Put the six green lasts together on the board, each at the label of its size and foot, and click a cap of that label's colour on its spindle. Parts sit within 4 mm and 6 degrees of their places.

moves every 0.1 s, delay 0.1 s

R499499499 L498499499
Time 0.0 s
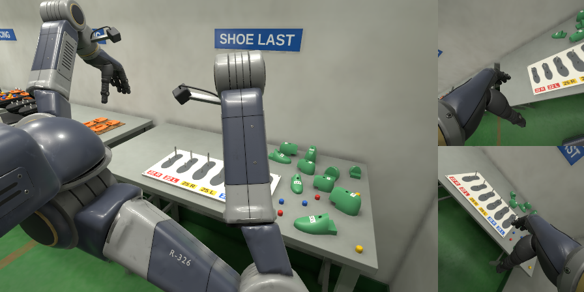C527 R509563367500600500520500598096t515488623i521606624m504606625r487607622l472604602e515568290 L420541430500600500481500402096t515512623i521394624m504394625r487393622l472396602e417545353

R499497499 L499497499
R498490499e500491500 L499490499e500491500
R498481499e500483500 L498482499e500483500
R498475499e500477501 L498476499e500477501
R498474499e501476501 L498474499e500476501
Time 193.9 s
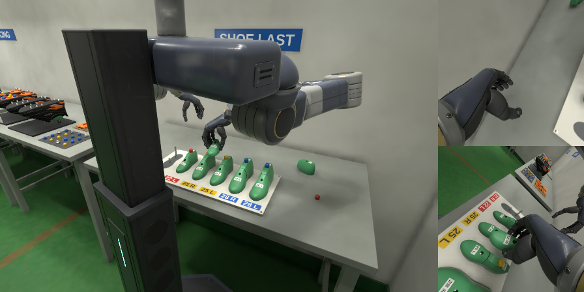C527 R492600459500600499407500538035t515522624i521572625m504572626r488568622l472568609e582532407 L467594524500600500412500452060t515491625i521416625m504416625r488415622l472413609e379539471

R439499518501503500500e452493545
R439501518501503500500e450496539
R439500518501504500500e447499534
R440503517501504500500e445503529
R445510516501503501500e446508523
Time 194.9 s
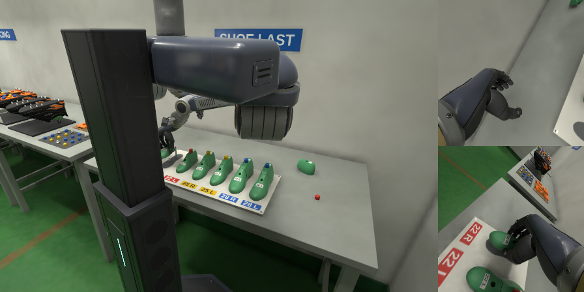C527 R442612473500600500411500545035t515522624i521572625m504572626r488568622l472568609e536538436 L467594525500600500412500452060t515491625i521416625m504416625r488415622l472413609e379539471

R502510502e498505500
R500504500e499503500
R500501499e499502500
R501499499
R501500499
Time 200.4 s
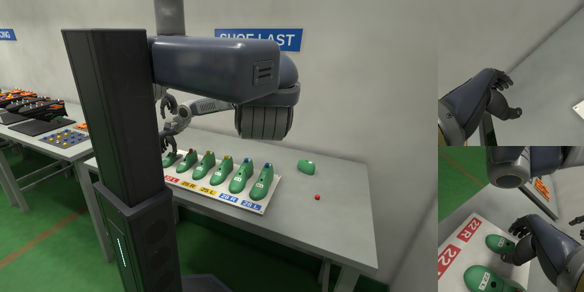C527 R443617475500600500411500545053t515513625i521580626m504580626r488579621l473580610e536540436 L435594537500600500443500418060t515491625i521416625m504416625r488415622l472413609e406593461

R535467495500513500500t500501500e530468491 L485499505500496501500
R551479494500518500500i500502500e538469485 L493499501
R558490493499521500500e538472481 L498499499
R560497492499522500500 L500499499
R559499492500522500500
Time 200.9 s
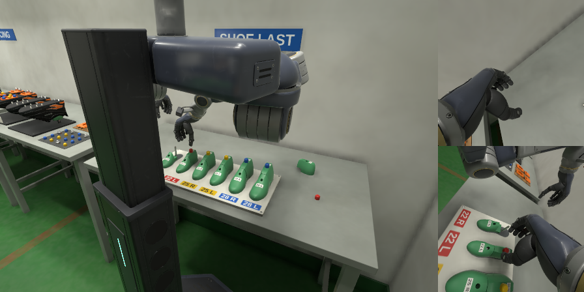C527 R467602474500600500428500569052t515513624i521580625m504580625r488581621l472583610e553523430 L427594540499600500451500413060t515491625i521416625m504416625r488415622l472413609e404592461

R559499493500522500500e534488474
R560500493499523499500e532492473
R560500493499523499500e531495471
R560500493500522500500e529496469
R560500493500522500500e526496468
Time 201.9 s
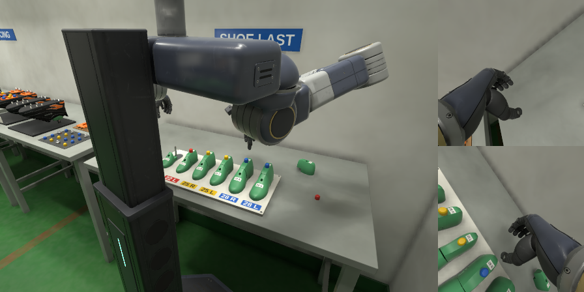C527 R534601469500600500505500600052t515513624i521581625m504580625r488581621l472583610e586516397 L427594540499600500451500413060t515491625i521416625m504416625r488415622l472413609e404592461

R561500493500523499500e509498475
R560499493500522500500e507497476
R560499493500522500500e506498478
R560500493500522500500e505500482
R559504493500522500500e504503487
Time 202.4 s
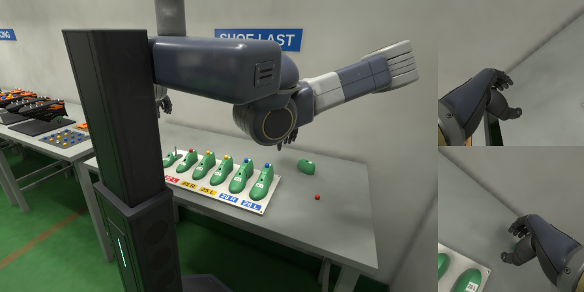C527 R564601466500600500542500591052t515513624i521581625m504580625r488581621l472583610e591515383 L427594540499600500451500413060t515491625i521416625m504416625r488415622l472413609e404592461

R558508493500521499500e503508493
R546512494500516499500e503511497
R530516496500509500500e503513499
R516515498500504500500e502511502
R506511498
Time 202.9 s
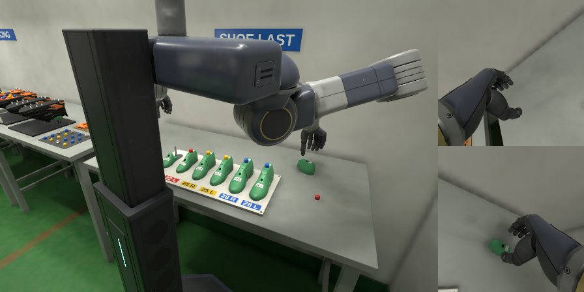C527 R591608464499600500570501572052t515513624i521581625m504580625r488581621l472583610e594519378 L428594540499600500451500413060t515491625i521416625m504416625r488415622l472413609e404592461

R501506499
R499503499
hold
hold
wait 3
L500499498
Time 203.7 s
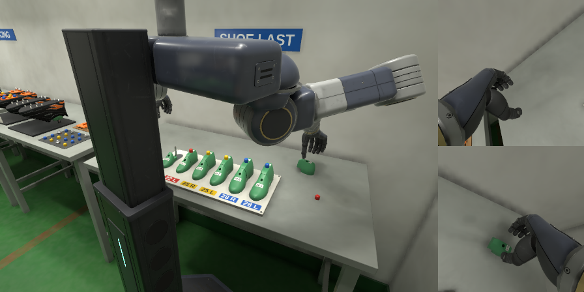C527 R592610464500600500570500572052t515513624i521581625m504580625r488581621l472583610e594521379 L428594540499600500451500413060t515491625i521416625m504416625r488415622l472413609e404592461

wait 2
R500505498 L500499499
R500512498500499500500
R500519498
R499523498
R499523499e501517504
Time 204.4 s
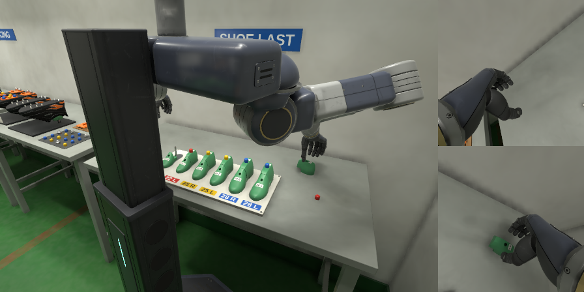C527 R592615464500600500569500572052t515513624i521581625m504580625r488581621l472583610e595525379 L428594540499600500451500413060t515491625i521416625m504416625r488415622l472413609e404592461

R500522499t500505500i500496500m500496500r500496500l501497500e500515506
R500518499t500512500i500488500m500489500r500488500l501490500e500512504
R500513498t500512500m500489500r500488500l500490500e500510502
R500508498t500511500i500489500m500489500r500488500l500491499e500508501
R500504499t501502499i499500500m500501500r500497500e500503500
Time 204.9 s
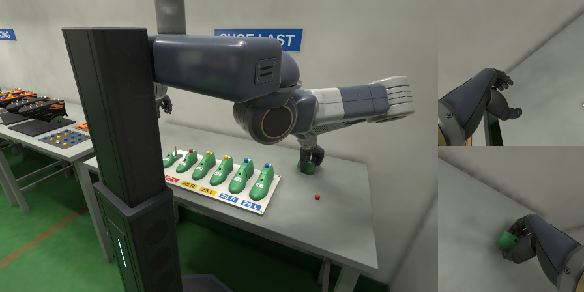C527 R592626464500600500569500572034t515522625i521571625m504571625r488571621l473575610e595533381 L428594540499600500451500413060t515491625i521416625m504416625r488415622l472413609e405592461

Rt502519495i499493498m500498499e500503501
R499503499500500500500t504534487i499485495m500494497
Rt505539483i500479493m500490496
Rt504537484m500489496r500493498
Rt504538484i500475493m500486496l500497500
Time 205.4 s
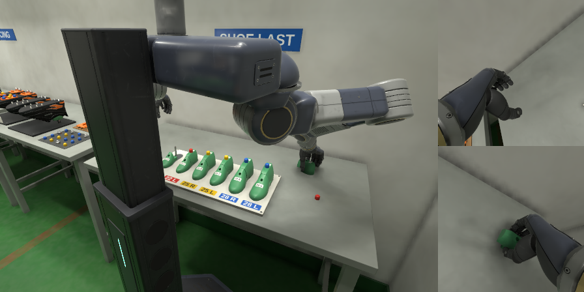C527 R592627464500600500569500572031t515526624i520572625m504572625r488569622l473570609e595534381 L427593540499600500451500413060t515491625i521416625m504416625r488415622l472413609e404592461

Ri499475492
R500499498
R499490498
R500478498e500482497
R500463499e499470495
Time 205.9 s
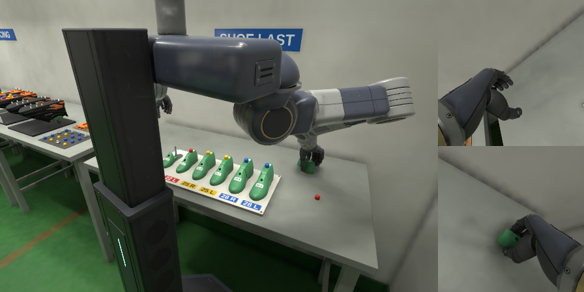C527 R592624464500600500569500572030t517526624i520571625m503570625r487566621l473568609e595533381 L428594540499600500451499413060t515491625i521416625m504416625r488415622l472413609e404592461

R497454499500499500500t501538483e497466494
R486454501500494500500e496467493
R472459504500488500500e495472496
R458472507500483500500e494480505
R447485509500479500500e495489511
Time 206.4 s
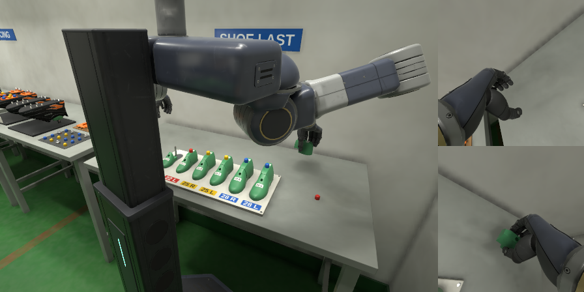C527 R584602465500600500560500580030t516526624i520571625m503570625r487566621l473568609e593516378 L428593540499600500451500413060t515491625i521416625m504416625r488415622l472413609e404592461

R442493510500477500500e495496516
R441498510500477500500e495500520
R440499510500477501500t500538484r501496499e494502523
R440499510500477501500e492503526
R441500509500478500500e490504529
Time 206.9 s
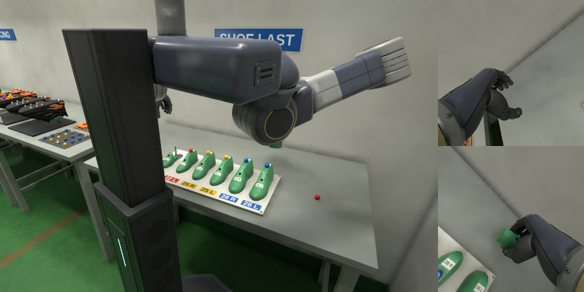C527 R555600470500600500525500597030t516526624i520571625m503570625r487566621l473568609e590513387 L428594540499600500451500413060t515491625i521416625m504416625r488415622l472413609e404592461

R441500509500478500500t500537484i501477493e488503530
R441499509500477501500e485503531
R442499510501477501500t500536485m501488496e482502532
R442499510501478500500
R441499509500478500500t501535486i499479494m501488496
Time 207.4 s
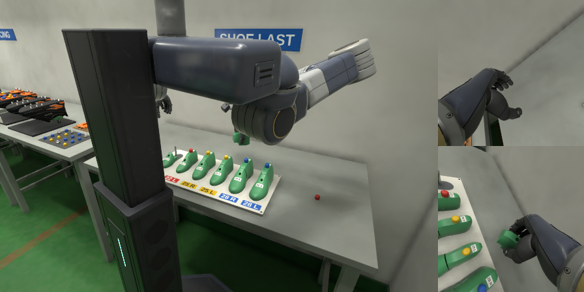C527 R519600476500600500477500597030t514525624i521570625m504571625r488568621l473568609e582515403 L428593540499600500451500413060t515491625i521416625m504416625r488415622l472413609e404592461

R441499509500477500500e476508532
R442499509501477500500t502534486i499480494e473509531
R442499509501477501500e471512530
R441499510500477501500t502534487
R441499510500477500500
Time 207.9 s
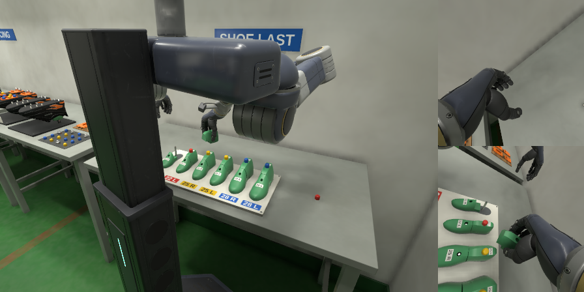C527 R486600481500600500438500579030t513525624i521570625m504571625r488568621l473568609e567519421 L427594540499600500451500413060t515491625i521416625m504416625r488415622l472413609e404592461

R442500509501477500500
R443503509501478500500e459528524
R446507508501479500500e456526521
R458511506501485500500
R473514503501492500500
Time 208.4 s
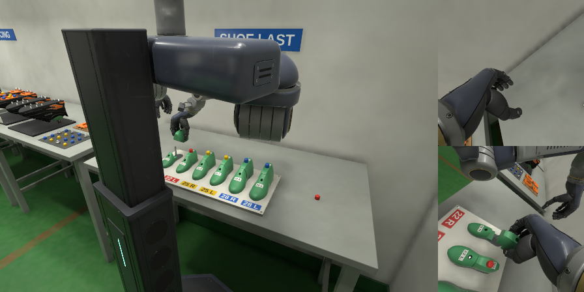C527 R455602486500600500412500548031t513525624i521570625m504571625r488567621l473568609e545534434 L427594540499600500451500413060t515491625i521416625m504416625r488415622l472413609e404592461

R487512501501497501500
R496509500
R500504499
R501501499t503534487m500489496
hold
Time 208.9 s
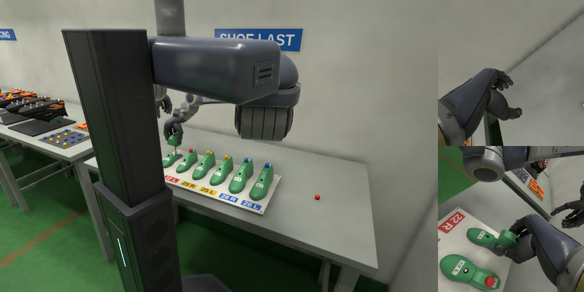C527 R450608487499600500410500544031t513525624i521570625m504571625r488567621l473568609e538540436 L428593540499600500451500413060t515491625i521416625m504416625r488415622l472413609e404592461

hold
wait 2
R499499498
R498500498500501499500
R498501498500502499500
R500503499
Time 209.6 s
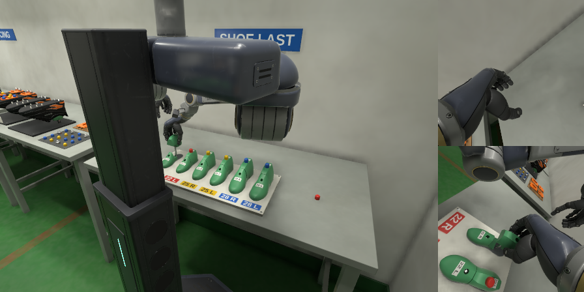C527 R449608487500600500411500545031t514525624i521570625m504570625r488567621l473568609e538540436 L428594540499600500451500413060t515491625i521416625m504416625r488415622l472413609e404592461

R500504499
R500505498
R500504498
R500504498t504534487
R500505499
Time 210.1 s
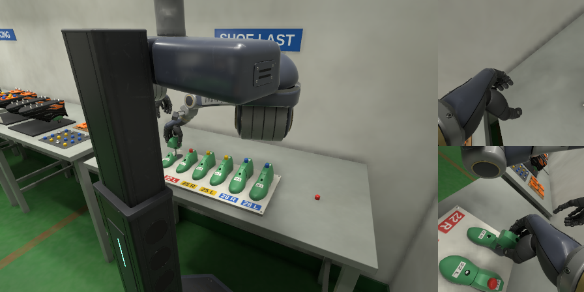C527 R449611487500600500411500546031t514525624i521570625m504570625r488567621l473568609e537541436 L428594540499600500451500413060t515491625i521416625m504416625r488415622l472413609e404592461

R500505499
R500504498
R500504498e497500501
R500505498
R500504498
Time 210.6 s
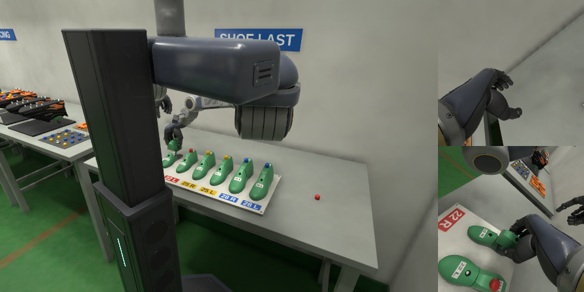C527 R449614487500600500411500545031t515525624i521570625m504570625r488567621l473568609e537543436 L428594540499600500451500413060t515491625i521416625m504416625r488415622l472413609e404592461

R500504498
R500505498
R500505498
R500504499
R500504499
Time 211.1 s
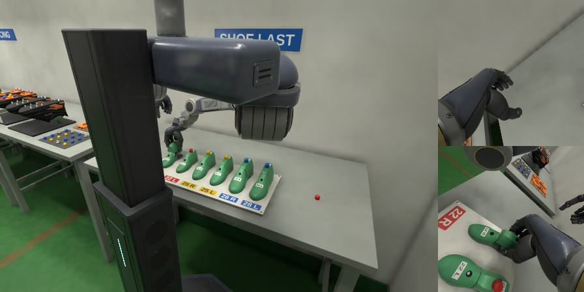C527 R450617487500600500411500546031t515525624i521570625m504570625r488567621l473568609e536544436 L428594540499600500451500413060t515491625i521416625m504416625r488415622l472413609e404592461

R500504498
R500505498
R500505498
R500505498
R500504499
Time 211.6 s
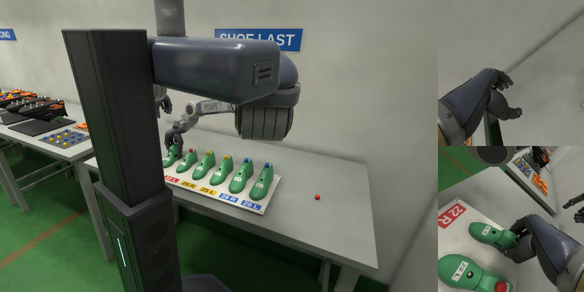C527 R450620487500600500411500545031t515525624i521570625m504570625r488567621l473568609e536546436 L428594540499600500451500413060t515491625i521416625m504416625r488415622l472413609e404592461

R500504499
R500506498t502535486i500479493m501489496
R500508498
R500499498t503536485m501488496
hold
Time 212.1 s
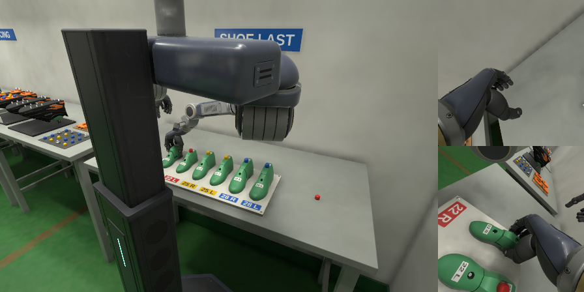C527 R450622487501600500411501545030t514525624i522570625m504570625r488567621l473568609e535548435 L428594540499600500451500413060t515491625i521416625m504416625r488415622l472413609e404592461

hold
hold
hold
hold
R500500498t503538485i498479493r500495499
R500502498
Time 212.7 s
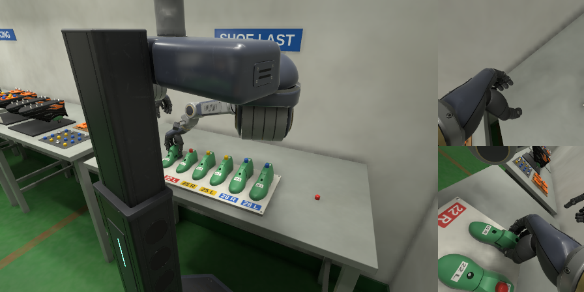C527 R450621487500600500411500545030t515525624i522570625m505570625r488567621l473568609e535547435 L428594540499600500451500413060t515491625i521416625m504416625r488415622l472413609e404592461

R500503498
R500504499
R500504499
R500504499t503537485i500479493
hold
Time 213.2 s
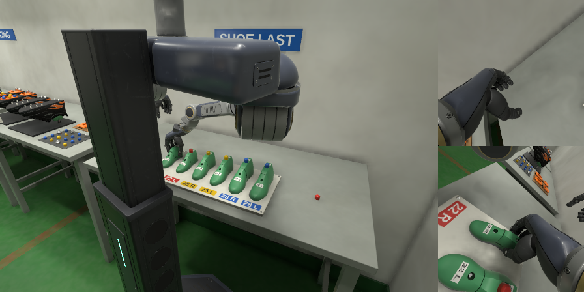C527 R449623487500600500411500545030t514525624i520570625m504570625r487567621l473568609e535549435 L428594540499600500451500413060t515491625i521416625m504416625r488415622l472413609e404592461

R500500498
hold
hold
Rt501519495i500489497m500494498r500497499
Rt499500500i500499500m500499500r500499500
R500498499t500499500i500501500m500502500r500502500l500502500
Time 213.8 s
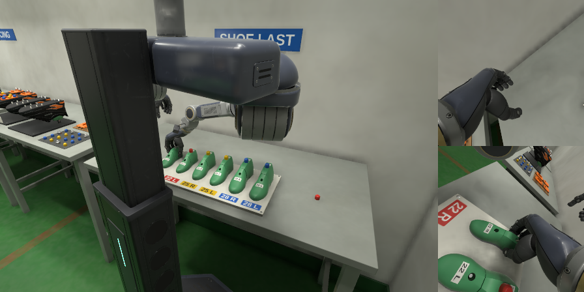C527 R449624487500600500411500545031t515524624i520570625m504570625r487567621l473568609e535549435 L428594540499600500451500413060t515491625i521416625m504416625r488415622l472413609e404592461

R500496499t500498500i500503500m500503500r500503500l500503500
R501488499t500498500i500504500m500504500r500504500l500505500
R501478498t500491499i500508500m500508500r500510500l500510500
R500465498t500492500m500506500r500510500l500510500e505477502
R503457497t501505500i500496500m500495500r500498500l500498500e507472502
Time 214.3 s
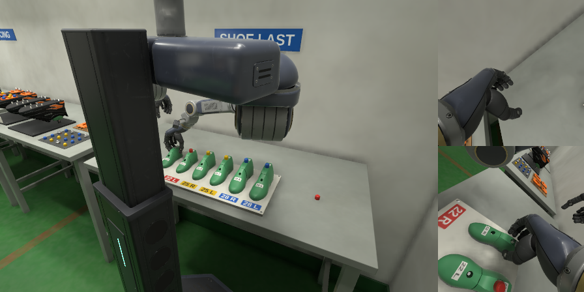C527 R450619487500600500411500545041t514519624i521575625m504575625r487572622l473573609e536547435 L428594540499600500451500413060t515491625i521416625m504416625r488415622l472413609e404592461

R518461489t501507500i500495500m500495500r500495500
R535471480m500495500l500494500
R549483473t500504500i501495500m500496500r500497500e550486481
R555493470t500508499m500498500e553490473
R556499468t500501500i500498500m500497500e550494469
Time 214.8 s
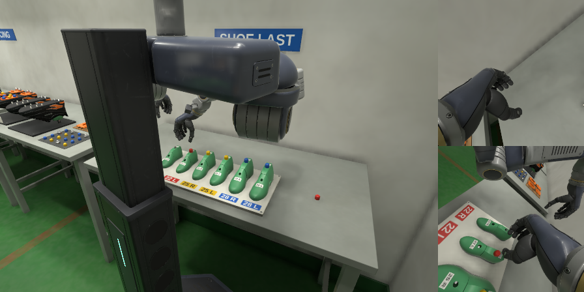C527 R466601478500600501411500546033t515523624i521571625m504571625r487571622l473572609e553534431 L428593540499600500451500413060t515491625i521416625m504416625r488415622l472413609e404592461

R556501468t501508498i500496499m500497499e549497463
R556500468t502518495i499490497m500494498e545500459
R557500468t500498500i500500501m499500500e544503452
R557500469t499492502i500504501m500502501e539506449
R557500469e534507446
